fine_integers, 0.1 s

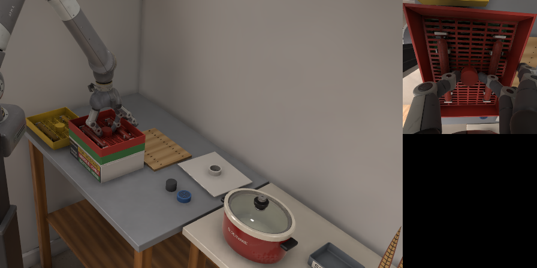R 337 -328 146, 4 -4 -100, 66 -75 5, 35, tips 0 -31 176, 30 107 170, 0 27 178, -30 109 169. Base. Camera -1216 -614 1085, 86 -4 -51, 1 -99 10
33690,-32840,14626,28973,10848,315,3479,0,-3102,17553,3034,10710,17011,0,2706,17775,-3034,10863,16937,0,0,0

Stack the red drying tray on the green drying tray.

33642,-32818,14569,28998,10854,292,3921,0,-3402,17553,3034,10710,17111,0,3006,17775,-3034,10748,17060,1,0,0
